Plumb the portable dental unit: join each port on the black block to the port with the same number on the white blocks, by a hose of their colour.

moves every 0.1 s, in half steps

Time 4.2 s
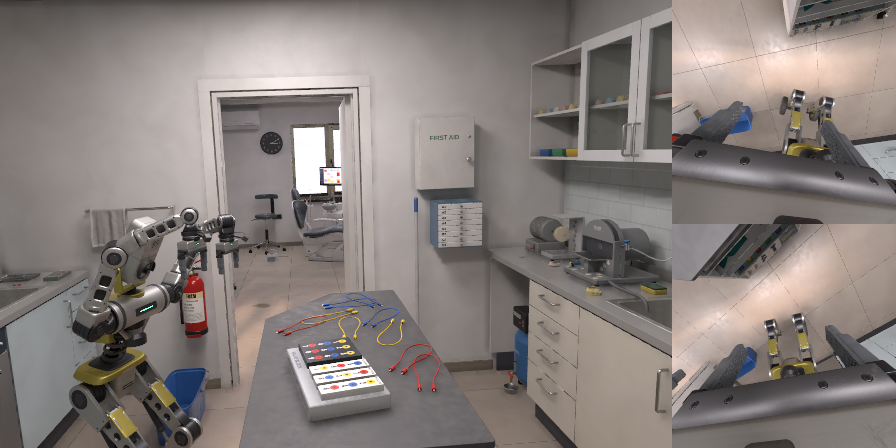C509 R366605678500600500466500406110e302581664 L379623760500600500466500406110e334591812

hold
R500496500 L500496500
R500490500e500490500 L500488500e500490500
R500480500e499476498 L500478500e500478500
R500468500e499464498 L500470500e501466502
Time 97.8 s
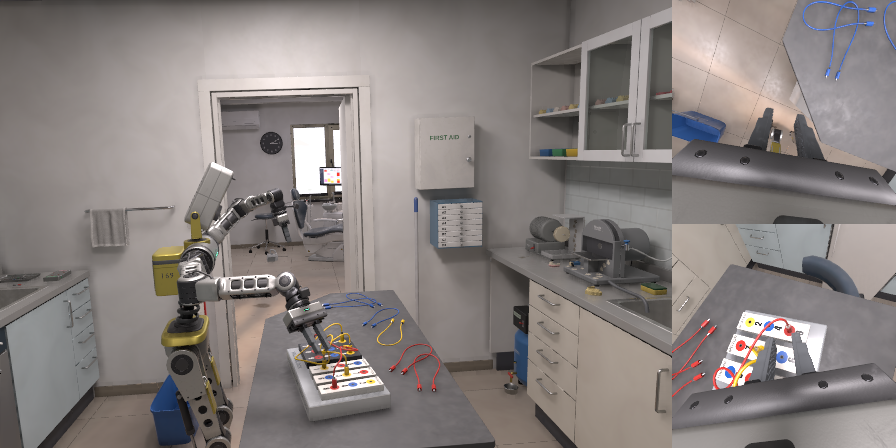C509 R486628556546571447423501436023e390595594 L443598791524597504526498403031e380564836

R479424598508500504500
R478434604511500505503
R484446612513500505500
R486458618516500506500
R486470623520498508500
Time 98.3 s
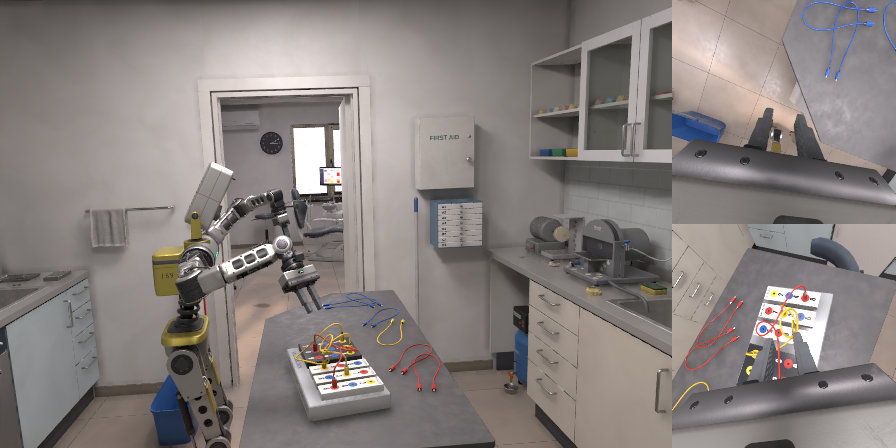C509 R481610585544577454423505436026e391593594 L443598791524597504526498403031e380564836

R487478624523498509500e532474515
R490486625526500509500
R491492627526500509503
R490498628525498512500
R487498627524498510500
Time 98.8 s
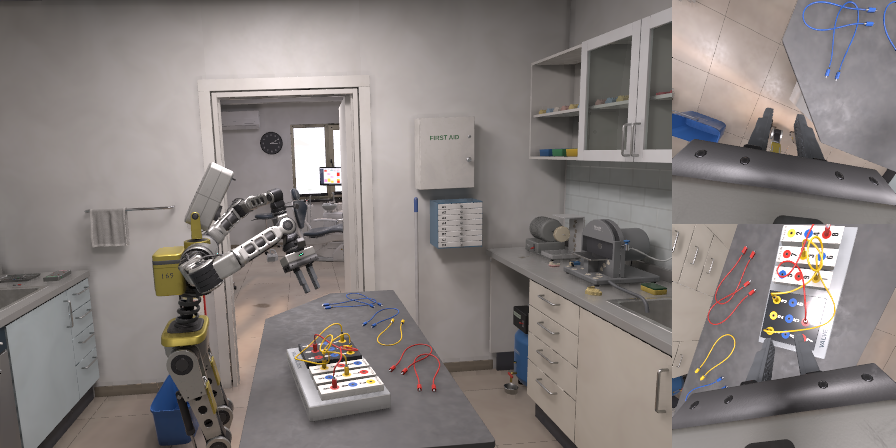C509 R478606619537589473423513437029e401586599 L443598791524597504526498403031e380564836

R484496627524500510500
R480492624524500510500e542470530
R475490623521500510500e537468530
R470486624520500508500e537468533
R466484622517500508500
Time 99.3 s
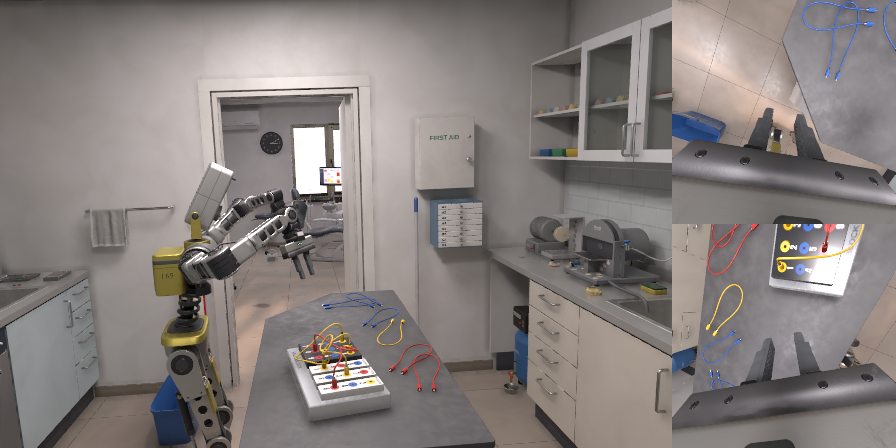C509 R472603654529595492422519441029e412578607 L443598791524597504526498403031e380564836

R465482616516500506503
R466484603514498507500
R469484583512498507500
R476486562509500503500
R483490543
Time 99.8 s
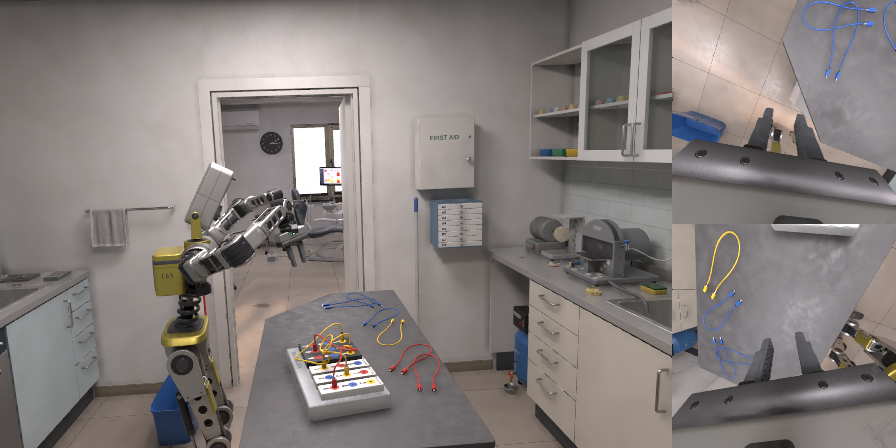C509 R463599679524597503421522443032e421572617 L443598791524597504526498403031e380564836

R493496522503500501500
R499500506
R500500500
hold
B499500501
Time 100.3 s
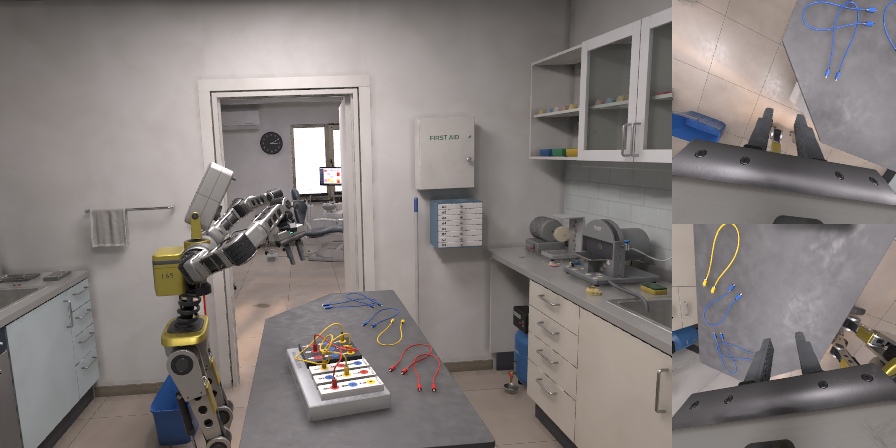C509 R462598682524597504421522443032e422571618 L443598791524597504526498403031e380564836

B493500507
B482500518
B469499531
R494498502 B458498543
L494498502 B449498553
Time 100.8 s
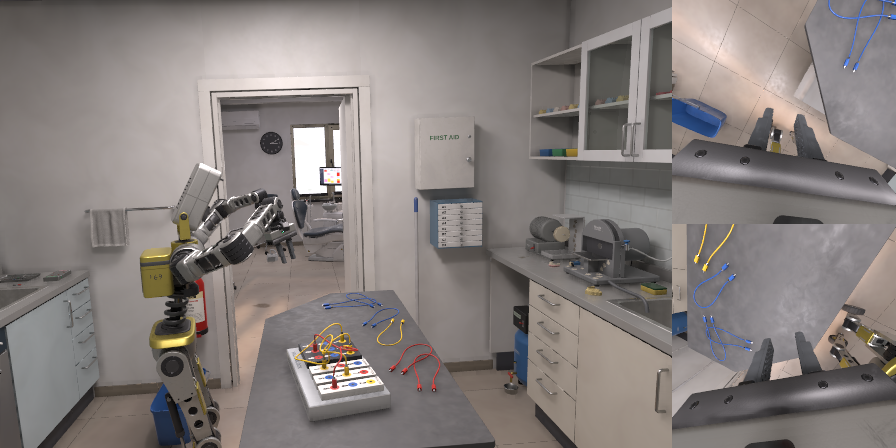C509 R450598692523597507427522435032e419571623 L420598797523597507537498407031e357564836

B442497559
R498498501 B439496563
B438496564
L501500497 B440497562
B445497558
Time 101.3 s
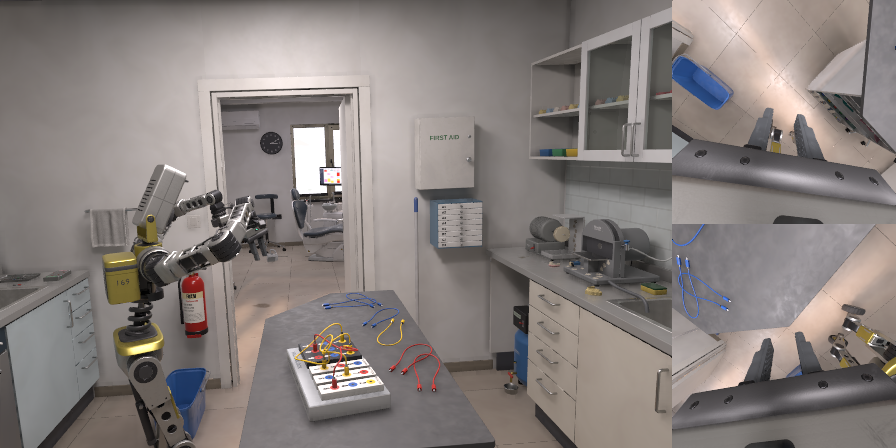C509 R421598707521597512445522419032e407571633 L366598802521597512558498418031e296564825

B452497550
B462498540
B473499529
R504502499 L506502501 B485500516
L506502501 B498500507
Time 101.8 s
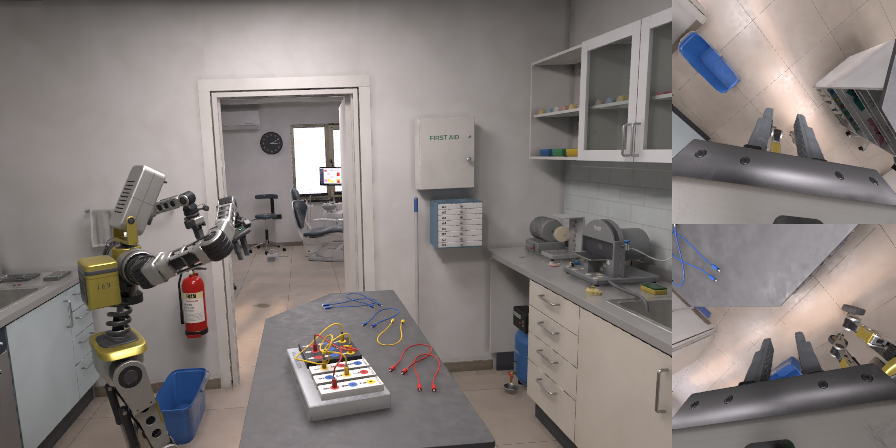C509 R406598712520597515455522413032e400571637 L340598800520597515567498426031e264564812

R504502499 B510500509
B522501519
B532501531
R500502507 B541502542
B549502550
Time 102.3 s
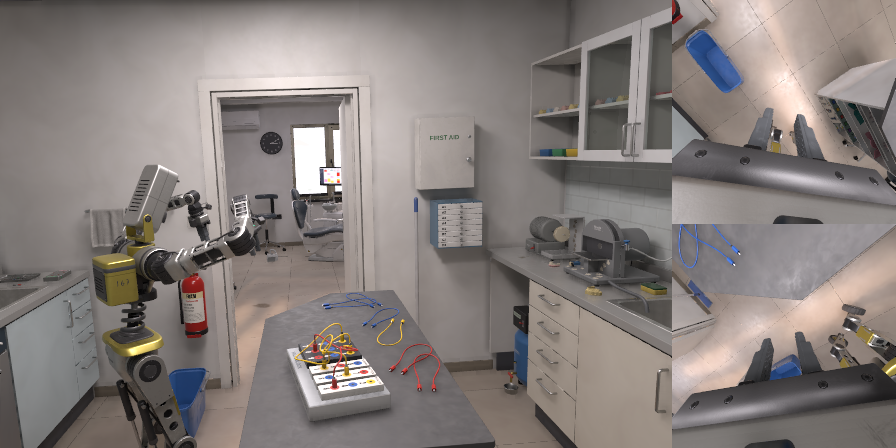C509 R415598731518597517463522410032e415571656 L341598813518597516573498432031e263564818

L499502503 B556503557
B561503561
B563504564
B564504564
B563504563
